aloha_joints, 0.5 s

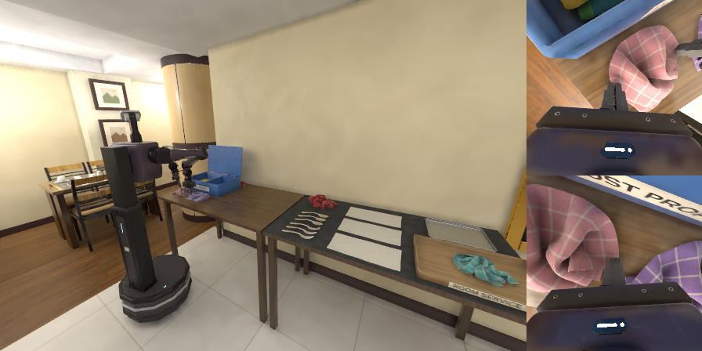R joints 86 19 -114 93 -64 -7 155, 445 -52 14, 3 1 -100, 16 -99 0, 0. L joints 91 38 -115 91 -52 10 99, 503 125 51, -1 -29 -96, -71 -67 21, 2. Torso joints 746. Base. Camera -918 -1383 656, 89 38 -26, 38 -92 -3
[1.594, 0.657, -2.008, 1.595, -0.914, 0.181, 1.736, 0.01, 1.504, 0.328, -1.983, 1.626, -1.120, -0.119, 2.698, 0.00, 0.746, 0.000, 0.000, 0.000]

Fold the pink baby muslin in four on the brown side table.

[1.594, 0.659, -2.008, 1.597, -0.913, 0.181, 1.736, 0.00, 1.544, 0.334, -1.989, 1.652, -1.128, -0.092, 2.725, 0.29, 0.746, 0.000, 0.000, 0.000]
